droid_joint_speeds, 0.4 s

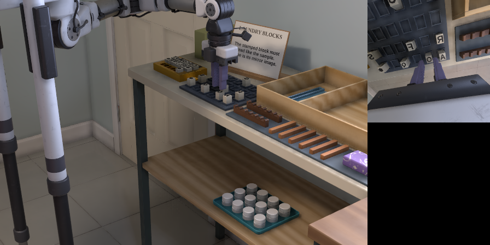R joints -27 90 85 115 88 94 96, 623 -227 59, 0 -1 -100, -8 -100 1, 23. Torso joints 622. Base. Camera -502 -1459 690, 57 71 -41, 77 -63 -2

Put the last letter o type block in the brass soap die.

[0.01, -0.02, 0.04, -0.01, 0.04, -0.02, 0.00, 0.79, 0.000, 0.000, 0.000, 0.000]
